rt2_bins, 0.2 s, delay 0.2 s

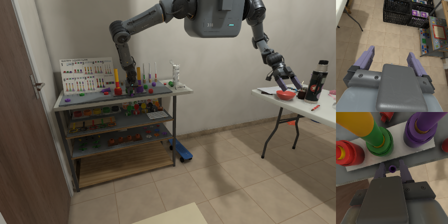R -342 -489 861, -48 2 -88, 4 100 0, 40. L 357 320 1024, 78 0 -62, 0 -100 0, 94. Base. Camera 1102 -636 1326, -87 27 -41, 30 95 0

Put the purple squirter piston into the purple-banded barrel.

0 128 128 128 128 128 128 255 128 128 128 128 128 128 0 128 128 128
